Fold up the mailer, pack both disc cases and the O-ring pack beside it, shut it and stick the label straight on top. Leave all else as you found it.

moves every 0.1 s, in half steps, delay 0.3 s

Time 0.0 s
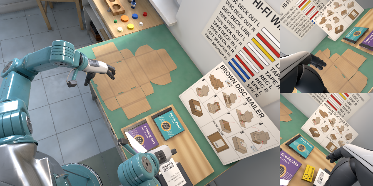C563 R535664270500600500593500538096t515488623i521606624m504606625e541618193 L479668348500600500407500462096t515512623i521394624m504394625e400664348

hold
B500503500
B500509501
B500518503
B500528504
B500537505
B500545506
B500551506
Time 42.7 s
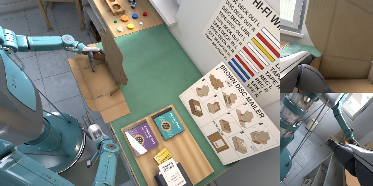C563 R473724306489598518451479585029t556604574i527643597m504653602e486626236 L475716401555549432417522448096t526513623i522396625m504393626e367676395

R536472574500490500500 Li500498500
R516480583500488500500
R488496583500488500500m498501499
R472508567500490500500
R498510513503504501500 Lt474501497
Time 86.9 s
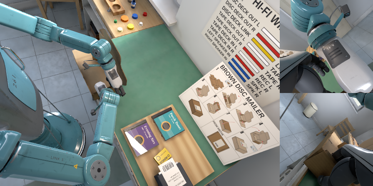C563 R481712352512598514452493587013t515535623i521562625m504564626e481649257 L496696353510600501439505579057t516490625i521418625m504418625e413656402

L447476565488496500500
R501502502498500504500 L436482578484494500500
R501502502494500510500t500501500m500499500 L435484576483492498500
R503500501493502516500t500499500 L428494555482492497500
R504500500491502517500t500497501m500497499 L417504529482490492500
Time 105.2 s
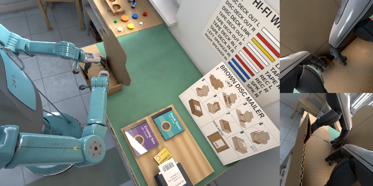C563 R479716369501600501510499599081t511500625i521598626m504594625e476656273 L467711390503600502412504452090t516507624i521400625m504403625e373676393

Le506498510
L498502504
L481498536498502501500i501500500
L464496569499504503500
L456496588499506503500i500501501
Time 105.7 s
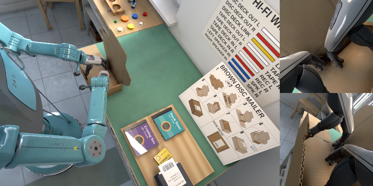C563 R479716369501600501510499599081t511500625i521598626m504594625e476656273 L468711388503600501412503452096t514509624i521394624m504397625e375676394

L449496580498508501500t499503498m500498500
L430492552504514491500t499500500
L409492518509518479500i500499500m500497500
L395492494511522471500i500498499
L395496482511526466500t500499501e345432511
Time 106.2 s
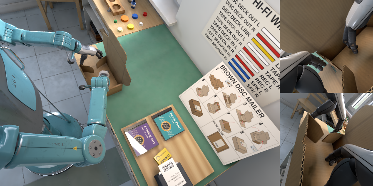C563 R479716369501600501510499599081t511500625i521598626m504594625e476656273 L457710405502600501410502457096t516513622i521396625m504396625e359671408

L415514480508530458500m500499500e365430494
L435534480505536453500i500499500e396448463
L449550483504540454500
L454558485504540454500
L459560484501540453500
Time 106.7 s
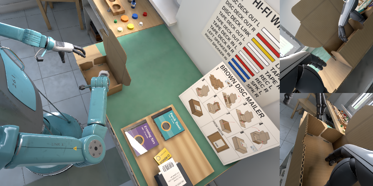C563 R479716369501600501510499599081t511500625i521598626m504594625e477656273 L435709403530595506408530477096t516513623i521395624m504394625e328659410

L464552486501536458500
L481530490501522474500
hold
L502500499499502498500
hold
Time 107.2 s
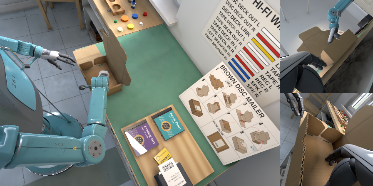C563 R479716369501600501510499599081t511500625i521598626m504594625e476656273 L423723398567573491427568511096t516512623i521394624m504394626e321661392

hold
hold
Lt500501499i500498499
Lt500508497i500491496m500495497
Lt497516491i500483490m500486492
Lt498520487i500479485m500481487
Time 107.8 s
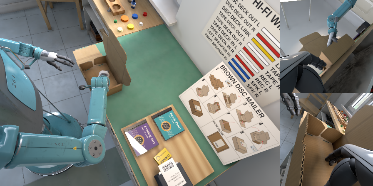C563 R479716369501600501510499599081t511500625i521598626m504594625e476656273 L423723398569572489429569512096t516512623i521394624m504394626e321662392

Lt499516487i500482485m500482486
Lt500510491m500488490
Lt501505495
Lt501502498
hold
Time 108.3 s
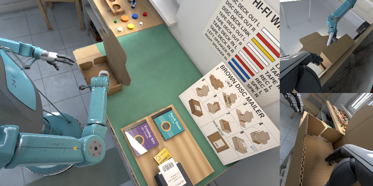C563 R479716369501600501510499599081t511500625i521598626m504594625e476656273 L423723398569572489429569512096t514534609i521374610m504374611e321662392

L502522499
L502554499
L501574502
L501580502
L500570500
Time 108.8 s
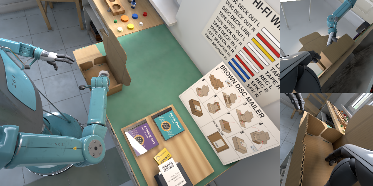C563 R479716369501600501510499599081t511500625i521598626m504594625e476656273 L423727398569572489429570512096t515536606i521370607m504370608e324664391

L502554499
L513532506
L532510516t500499500m500501500
L535480521500500504500i500500501
L522448518502500508500
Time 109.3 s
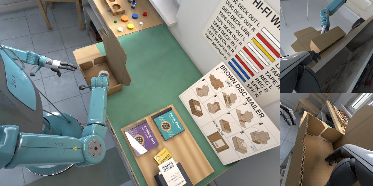C563 R479716369501600501510499599081t511500625i521598626m504594625e476656273 L423744398569572489429570512096t515536606i521370607m504370608e337671390

L511434507503500512500t500498503m500499500
L512434500503498517500t500493505i500506503m500502501
L517442497501496518500t500485510i499512506m499505502
L517456497502496515500t501472514i499520509m500511504
L516466500501496513500t501475511i499517507
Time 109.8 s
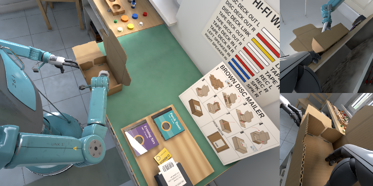C563 R479716369501600501510499599081t511500625i521598626m504594625e476656273 L429736402565576490426566513096t515535607i521370608m505372610e332668395

L517470502501496513500t502471509i500518506m500509503
L519470501503496512500t501485504i500508503m500504502
L516472500503496512500t501481504i500510504m500505503
L514474496503496512500t499493501i500504503m500503503
L514474496502496511500t501482499i500513505m500511506
